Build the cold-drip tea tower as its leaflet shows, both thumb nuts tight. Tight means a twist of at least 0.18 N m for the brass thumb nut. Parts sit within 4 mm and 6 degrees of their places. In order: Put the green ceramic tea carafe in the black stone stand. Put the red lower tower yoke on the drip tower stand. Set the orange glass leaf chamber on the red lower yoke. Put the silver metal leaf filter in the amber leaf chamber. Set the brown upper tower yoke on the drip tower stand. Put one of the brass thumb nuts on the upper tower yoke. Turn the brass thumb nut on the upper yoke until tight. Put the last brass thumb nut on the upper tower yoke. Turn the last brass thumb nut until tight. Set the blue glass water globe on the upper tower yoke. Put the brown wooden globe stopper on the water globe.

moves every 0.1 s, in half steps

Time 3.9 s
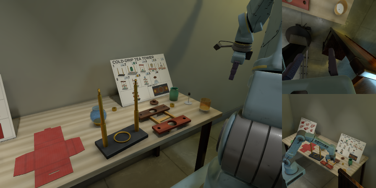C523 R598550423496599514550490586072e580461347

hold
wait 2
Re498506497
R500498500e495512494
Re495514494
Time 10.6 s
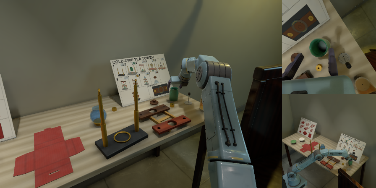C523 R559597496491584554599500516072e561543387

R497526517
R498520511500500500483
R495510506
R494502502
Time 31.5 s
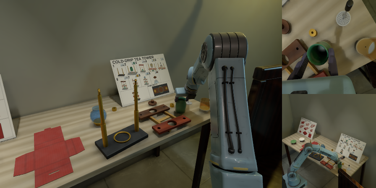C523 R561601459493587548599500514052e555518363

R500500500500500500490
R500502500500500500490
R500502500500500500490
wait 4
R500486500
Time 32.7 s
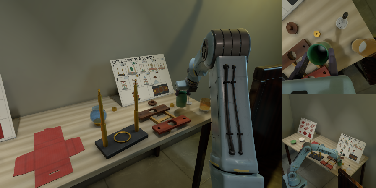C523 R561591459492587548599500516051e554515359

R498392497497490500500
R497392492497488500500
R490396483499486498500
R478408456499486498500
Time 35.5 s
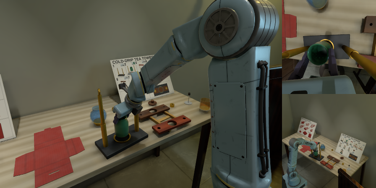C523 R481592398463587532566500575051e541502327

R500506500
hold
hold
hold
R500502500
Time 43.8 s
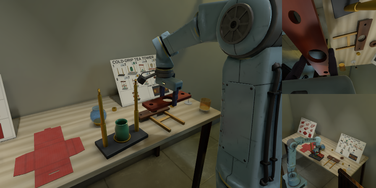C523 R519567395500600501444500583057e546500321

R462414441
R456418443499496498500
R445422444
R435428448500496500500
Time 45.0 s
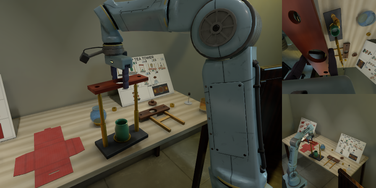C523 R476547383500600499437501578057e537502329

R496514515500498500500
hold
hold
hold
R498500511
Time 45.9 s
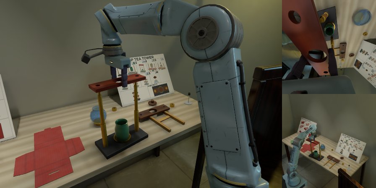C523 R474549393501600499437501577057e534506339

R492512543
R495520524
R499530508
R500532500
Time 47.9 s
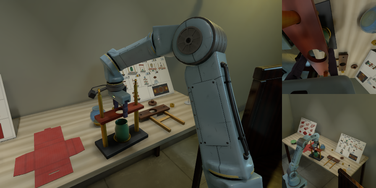C523 R473585399500600500437500578057e533510348

R500520500
R500514500
R500506500
hold
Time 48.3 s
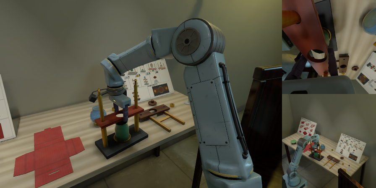C523 R473588399500600500437500578057e532511349

hold
R500502500500500500514
hold
hold
hold
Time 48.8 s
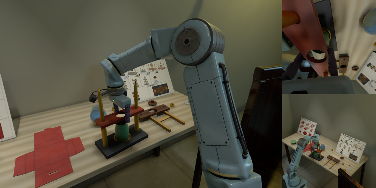C523 R473588399500600500437500578071e532511349

hold
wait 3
R497488502
R498472504500502500500
R504448499502506499500
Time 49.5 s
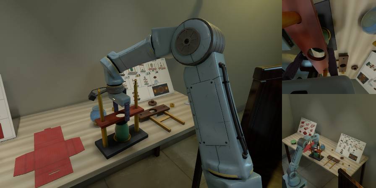C523 R473585399500600500437500578071e532510349

R515428494504514499500
R533414488508530501500
R554416486511544502500
R578432485513550501500
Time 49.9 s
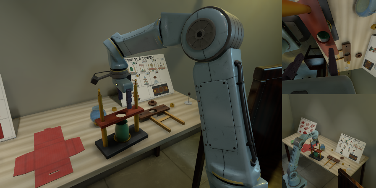C523 R480568397500600506455495589071e536505336

R596456492514550502500
R605480505514550505500
R605500518514550505500
R605514533512548506500
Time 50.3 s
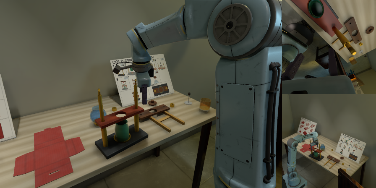C523 R502562398501599516493484599071e543500321

R601520538513546508500
R599524544513548508500
R597526546514548509500
R597528548513546511500
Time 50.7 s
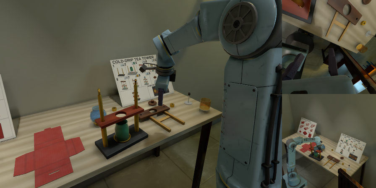C523 R524568408502597525530476592071e547500319

R595528550514544512500
R594528551514544512500
R594528548514544512500
R595530550513544515500
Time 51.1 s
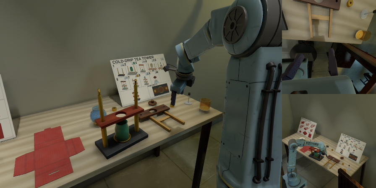C523 R545574418503594534561472574071e549500324

R595528550515544517500e527508537
R594528551515542517500
R594530551516542518500
R592532552514542519500
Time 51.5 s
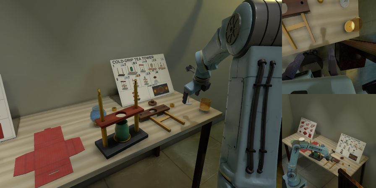C523 R566580430503591542585475546071e555503333

R592532552515542521500
R589534554515542521500
R587538555515542521500
R580542556514538522500
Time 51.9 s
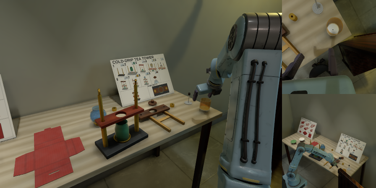C523 R586588441505586550598487513071e563508345

R568542552514534522500e552534548
R545534542512524516500
R524524527507516510500
R507510513504506505500
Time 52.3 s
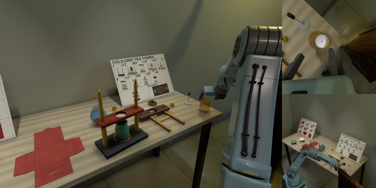C523 R597595450505583556600499492071e571514353

hold
hold
R498500501
R500502503
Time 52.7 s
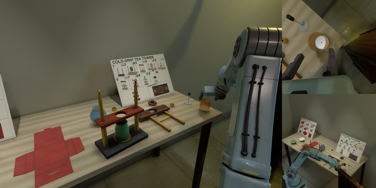C523 R597596450504583556600500492071e572514354

R499508508
R498516514
R500526520
R502536526
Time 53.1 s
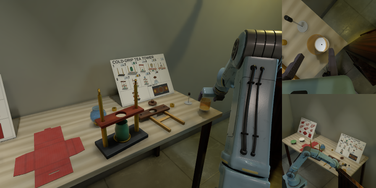C523 R597599453504583556600500492071e573516357

R501538529
R500534524
R500528520
R501520514502502499490
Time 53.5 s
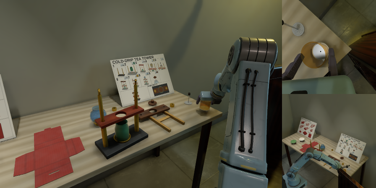C523 R597607459504583556600500492071e574522364

R497510507
R494502502500500500500
R496500501
hold
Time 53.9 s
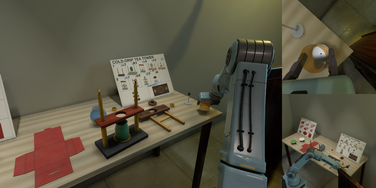C523 R597608460505582557600500492061e574522365

R499500498500500500460
R500500500500500500460
R498500501500500500490
R500500500500500500490
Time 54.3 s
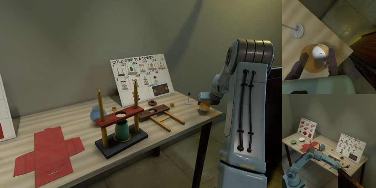C523 R597608460505582557600500492057e574522365

R500500500500500500490
hold
hold
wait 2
R500486500
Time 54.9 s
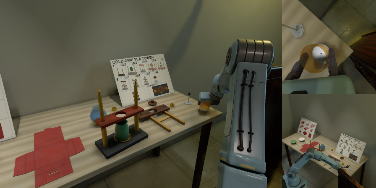C523 R597608460505582556600500492057e574522365

R500466500500498500500
R498436497500494500500
R498412494497490500500
R495398494496486501500e495474466
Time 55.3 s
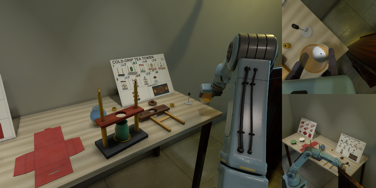C523 R596592459502583556600499498057e571518360

R489396488496484501500e499476464
R473402473496480498500e489470454
R449414458496478498500
R434434447496480501500
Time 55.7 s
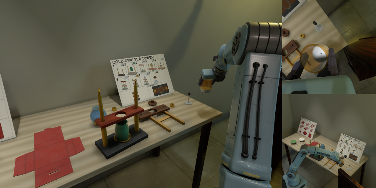C523 R588572452494585553599499513057e569512350

R424450439496480501500
R417462434497480500500
R414470432498480501500
R411478431498482501500
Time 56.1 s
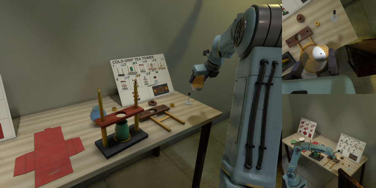C523 R570564437487585550596499527057e561504335

R412484433498482501500
R410486434498480501500
R407490436498482501500
R404494439498482501500
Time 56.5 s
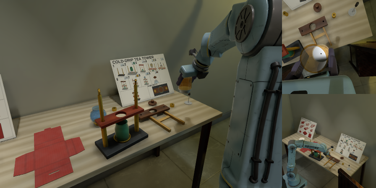C523 R553562425480586548592499539057e553500321

R402496440498480501500
R403498444498482501500
R398502448500482503500
R399508452501482502500
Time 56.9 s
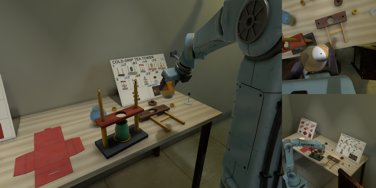C523 R528561411472585544585500553057e548499310

R398510455501480502500
R395512457502482503500
R396516462502482503500
R397518466501480502500
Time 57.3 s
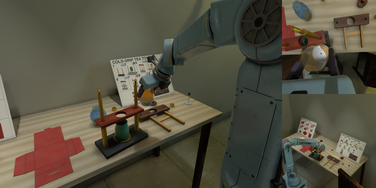C523 R508564403466585541578500563057e546498306

R395520475502480503500
R399522484502482503500
R409522494504484502500
R434518504504488502500
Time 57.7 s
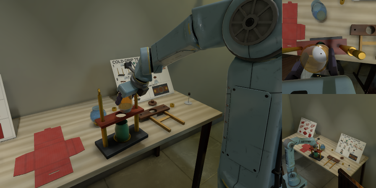C523 R484570399459583538567500574057e545499312

R460512507501492502500
R482506506
hold
R501500502501500502500
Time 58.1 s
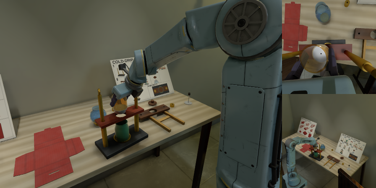C523 R480571400458583537566500576057e544499317

hold
hold
hold
R502504499
R502508499
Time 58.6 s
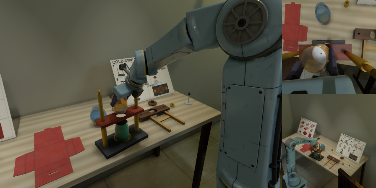C523 R481571400457582537566500575057e544499317

R500510500
R500508500
R500508500
R500510500
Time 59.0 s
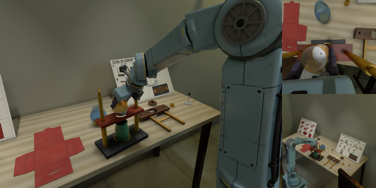C523 R481573400457582537566500575057e544499318

R500510500
R502508499
R500510500
R500510500
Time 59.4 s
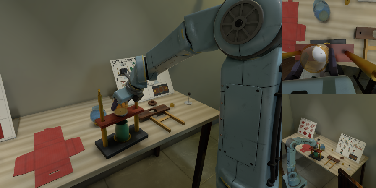C523 R481576400457582537566500575057e544500319

R500510500
R500508500
R500508500
R499508498
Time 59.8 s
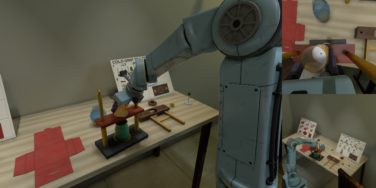C523 R481578400457582537566500575057e544500320

hold
R500500500
hold
hold
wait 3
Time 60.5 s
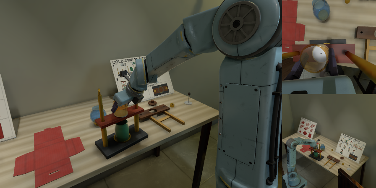C523 R481578400457582537566500575057e544500320

R500500500500500500514
hold
hold
hold
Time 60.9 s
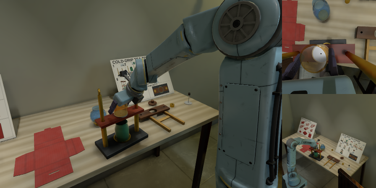C523 R481578400457582537566500575071e544500320

hold
hold
R505492496
R513480493
R524460485500502500500
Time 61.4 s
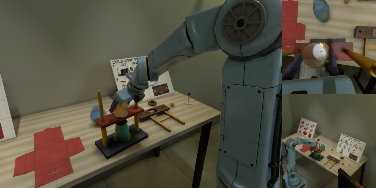C523 R483575399457582537566500575071e544499318

R536444479499506498500
R557444491499512498500
R575456512496516498500
R589472531496518498500
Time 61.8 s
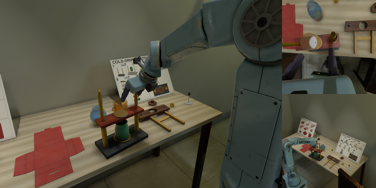C523 R497564399462583540573500569071e545498306

R595486542499520498464
R595494550499520498500
R595498552499518498500
R593502556500518497500
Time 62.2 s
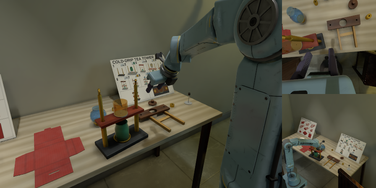C523 R518562410469584544582500558040e547498308

R588508560500520497500
R583516566500520500500
R579522569500518500500
R576526574502518499500
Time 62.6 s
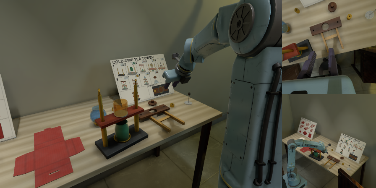C523 R536566425476584548589500545035e550500320

R571530574502520499500
R567536575502520499500
R561540577503518500500
R556544578503518500500e527526574
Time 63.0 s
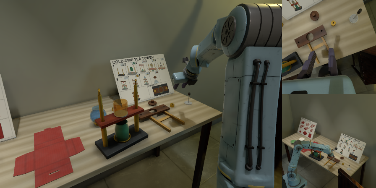C523 R550574442483584552595499532035e555504336

R556544578503518500500
R556544581506518501500
R553544580506518501500
R553546580506518501500
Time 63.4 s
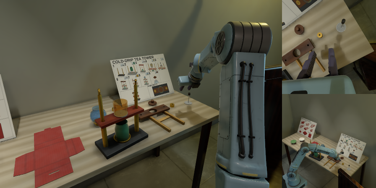C523 R563584459490582556598499518035e560511353

R552544578506518501500
R550542575504516502500
R545536566504514502500
R534528550503510500500
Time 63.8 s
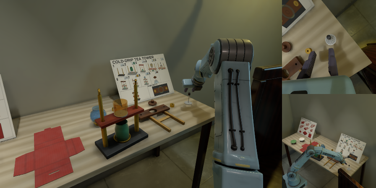C523 R573593473495581558600500508035e562522368

R517514530503506500500
R508506514503504500500
R501502504
hold
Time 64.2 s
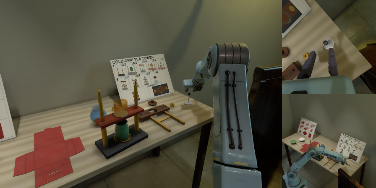C523 R575595477497580559600500504035e563525372

hold
R499508508
R498518518
R499530526
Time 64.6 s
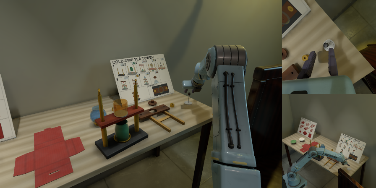C523 R575597480497580559600500504035e563527373

R500534527e509528526
R499532523
R500524517500500500481
R494512509
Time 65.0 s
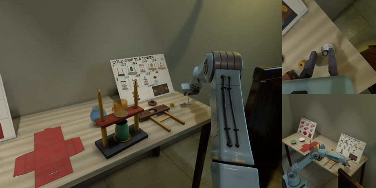C523 R575604484497581559600500505028e564532379

R494504502
hold
hold
hold
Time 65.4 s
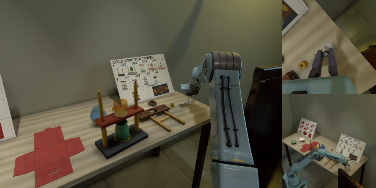C523 R574604484497580559600500505016e563533379

R500500500500500500484
hold
hold
hold
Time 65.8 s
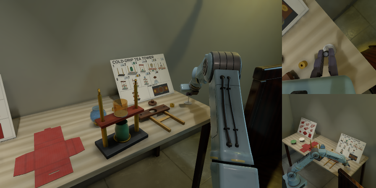C523 R574604484497580559600500505013e563533379

hold
hold
R500486500
R500468497
R494442482500496500500
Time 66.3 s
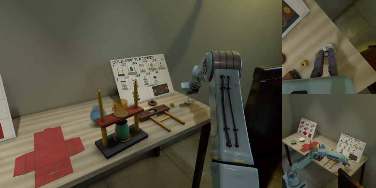C523 R574600484497580559600500504013e563531378

R489424464499490498500
R479420441497488500500
R473430426496486501500
R469436413497486500500
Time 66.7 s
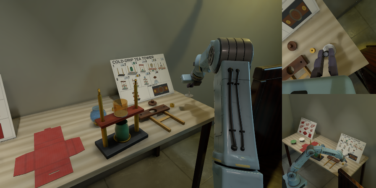C523 R570584472492581558599500513013e562520365

R467442410496486498500
R465446407494484499500e494450413
R465448407496484501500e494454410
R465448407497486500500e487458411
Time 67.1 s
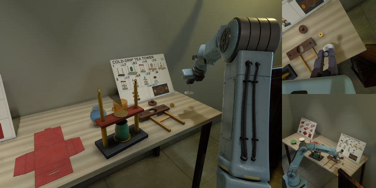C523 R563572452487582555597499524013e560508346

R463450408497486500500
R465450407498486501500
R462450407498484501500
R464450405497484500500
